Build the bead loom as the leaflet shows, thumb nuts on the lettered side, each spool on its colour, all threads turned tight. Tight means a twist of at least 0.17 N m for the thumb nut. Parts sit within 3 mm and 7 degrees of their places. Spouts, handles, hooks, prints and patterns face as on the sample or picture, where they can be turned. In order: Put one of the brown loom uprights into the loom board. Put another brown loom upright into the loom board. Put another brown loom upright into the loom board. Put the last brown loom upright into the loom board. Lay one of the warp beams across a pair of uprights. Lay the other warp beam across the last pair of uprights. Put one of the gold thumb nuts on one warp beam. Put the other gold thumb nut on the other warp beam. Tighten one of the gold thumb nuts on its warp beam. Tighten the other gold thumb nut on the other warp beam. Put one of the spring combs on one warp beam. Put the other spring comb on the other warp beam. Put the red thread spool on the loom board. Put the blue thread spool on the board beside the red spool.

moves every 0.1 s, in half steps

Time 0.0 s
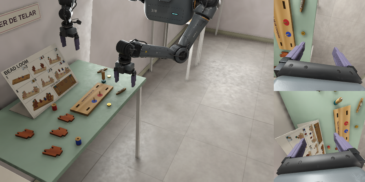C535 R396665608500600500591500457094e410566674 L486688544500600500591500458094e562658582

hold
B500498503
B499492511
B497484523
B496475534
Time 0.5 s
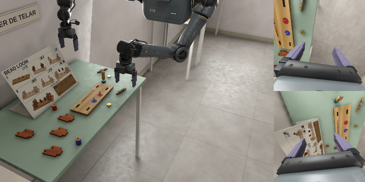C535 R394665603500600500592500462094e406566671 L487688543500600500593500462094e561658584

B496468544
B496462553
B495457561
B494452567
B494448572
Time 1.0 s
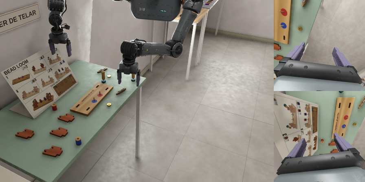C535 R388666580500600500599500484094e385566650 L491688543500600500599500484094e555658599

B495446575
B495445576
B495445576
B495447575
B495450571
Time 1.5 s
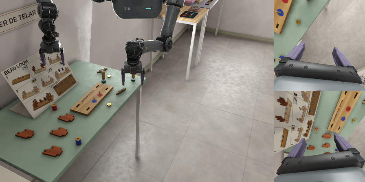C535 R387665549500600500599500513094e365566616 L497688543500600500599501513094e542658615

B495454565
B495458558
B495464551
B496471542
B497478531
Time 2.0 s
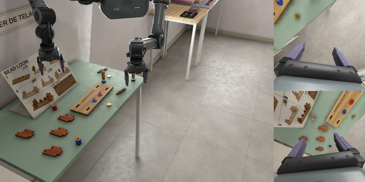C535 R392665529500600500595500532094e356566587 L501688545500600500594500533094e530658625

B498486520
B499494509
hold
hold
hold
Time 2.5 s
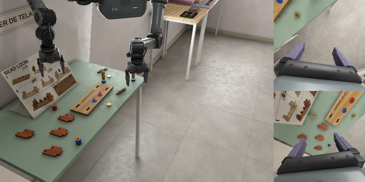C535 R393665526500600500594500535094e356566582 L502688545500600500594500535094e528658626

hold
R500504500 L500504500
R500514500e500514500 L500514500e500514500
R500530500e500532500 L500530500e500532500
R499542502e500542500 L499542502e500542500
R500542500e500542500 L500542500e500542500
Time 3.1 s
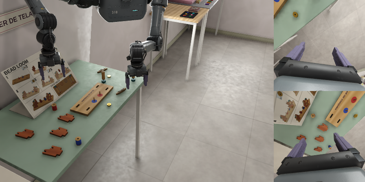C535 R393672526500600500594500535094e356572582 L502695545500600500594500535094e528664626

R501534498e500538500 L500534500e501538498
R500518500e500522500 L500518500e501522498
R500504500
hold
R500502500
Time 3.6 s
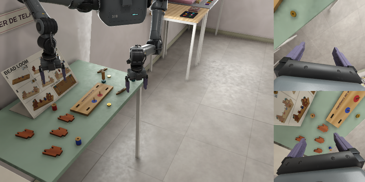C535 R393676526500600500594500535094e356577582 L502699545500600500594500535094e528669626

hold
hold
R505490491495500496500
R512472479489498488500
R519450462482496479500
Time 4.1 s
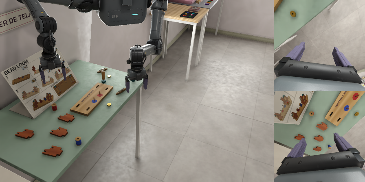C535 R394675525502600497594499535094e354578585 L502699545500600500594500535094e528669626

R527430448472494471500
R534416440467492467500
R535410436466492465500
R536408434464494464500
R536408434464494464500
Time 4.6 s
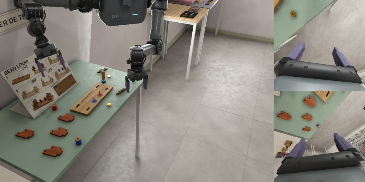C535 R403651508535588468587481545094e344590595 L502699545500600500594500535094e528669626

R535406436464492464500
R532404437464492464500
R526400443464494464500
R515396452461496465500
R500394462460498469500
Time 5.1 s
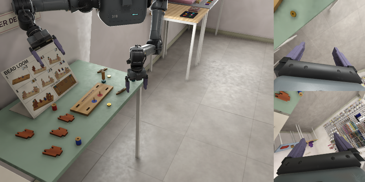C535 R411623492563556446576471559094e342602598 L502699545500600500594500535094e528669626

R489392471459500471500e498560512
R480388478457500472500
R474388484459502473500
R500504500500500500500
R498496499
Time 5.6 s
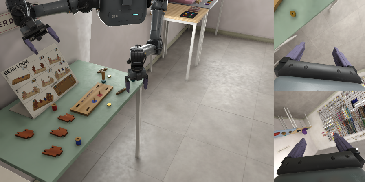C535 R409607487569535437572474565094e342610599 L502699545500600500594500535094e528669626

hold
hold
hold
R502500501500500500500
R508496496
R512494496
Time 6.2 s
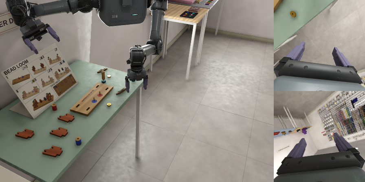C535 R410607487569534437572474565094e341609599 L501699545500600500594500535094e528669626

R513492494
hold
hold
hold
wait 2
Re501506496
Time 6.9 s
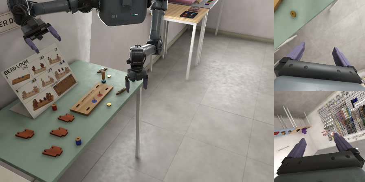C535 R411606486569534437572474565094e342606599 L502699545500600500594500535094e528669626

Re505516493
Re508526490
Re510528484
Re512532483
Re515534482
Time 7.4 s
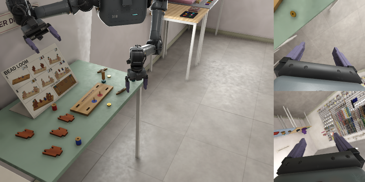C535 R411606486569534437572474565094e344613596 L502699545500600500594500535094e528669626

Re521542477
R500500500e527546471
Re529544472
Re529536472
Re528532474
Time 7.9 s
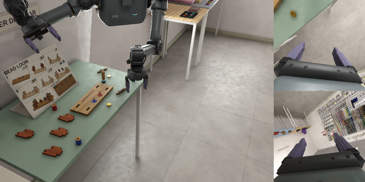C535 R411606486570534437572474565094e351625589 L502699545500600500594500535094e528669626

hold
hold
hold
hold
R513504486493502495500
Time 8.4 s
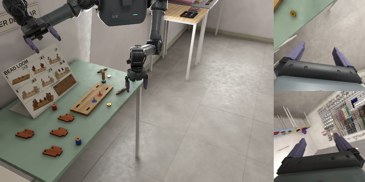C535 R411606486569534437572474565094e353627587 L502699545500600500594500535094e528669626

R528506467484504490500
R546510448478506484500
R556512435471510479500
R557514427467516478500
R553514427467522480500
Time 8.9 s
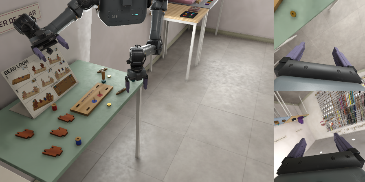C535 R422608474568512428572477565094e365643583 L502699545500600500594500535094e528669626

R541514430469530485500
R529518436474538489500
R513524445479544493500
R501530456486546497500
R488538466495548502500
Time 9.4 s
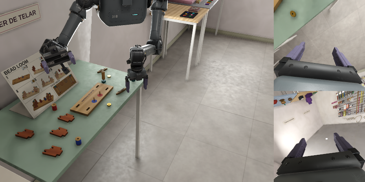C535 R430614455538486409590483540094e385660583 L502699545500600500594500535094e528669626

R478544473502548507500
R469552485511546510500
R463556496516546514500
R460562505522542516500
R456566512528536518500
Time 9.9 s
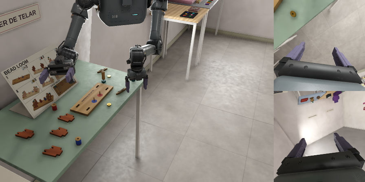C535 R422629452498499400600492498094e395666584 L502699545500600500594500535094e528669626

R455570520533530520500
R452572528538526519500
R452572534540522520500
R451570538541516521500
R450570542544510520500
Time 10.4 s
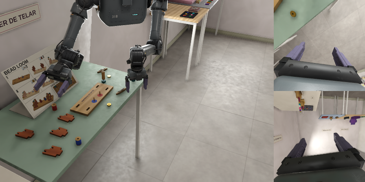C535 R409649460473530408596517477094e390665585 L502699545500600500594500535094e528669626

R450568542547504518500
R450562542547496516500
R445556542546490514500
R440550538545484511500
R434544532542478508500
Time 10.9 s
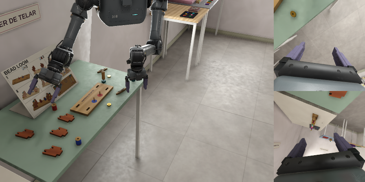C535 R394665471471561427592539496094e390669591 L502699545500600500594500535094e528669626

R425540527539472505500
R422538524535466502500
R424540522531462496500
R431544521526462492500
R446552521522460486500
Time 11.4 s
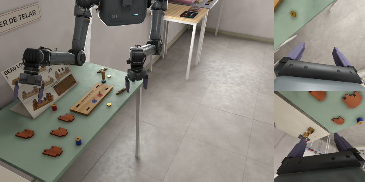C535 R374677478493582443586533538094e410669584 L502699545500600500594500535094e528669626

R462560523517460481500
R488566523512460477500
R511568523510460476500
R535568523507460475500
R550564521503462473500
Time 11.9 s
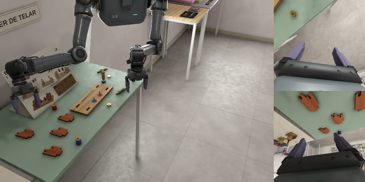C535 R373695484532585458569510572094e414659572 L502699545500600500594500535094e528669626

R569558520498464474500
R581552517497464473500
R588546516494466475500
R585536512491470478500
R571526510493478483500
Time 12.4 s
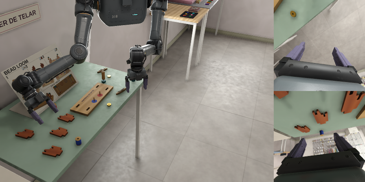C535 R395708489563571470542500591094e418656569 L502699545500600500594500535094e528669626

R550518509496484488500
R524508504498492493500
R506502500
R498500499500500500500
hold
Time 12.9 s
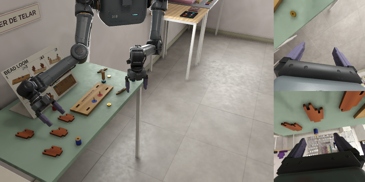C535 R402711490570567474535500594094e419656569 L502699545500600500594500535094e528669626

R500502500500500500482
R500512500
R500524500
R499536502
R499542502
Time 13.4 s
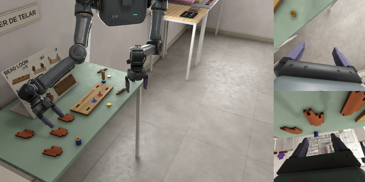C535 R402717490570567474535500594076e416658570 L502699545500600500594500535094e528669626

R500538500
R498530499
R500516500
hold
R500500500
hold
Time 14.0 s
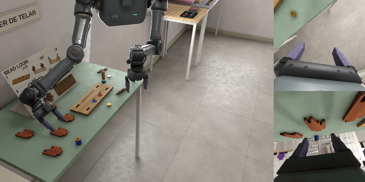C535 R402722490570567474535500594076e412659572 L502699545500600500594500535094e528669626

hold
hold
hold
R500520500
R500540500499500502500
R498548499
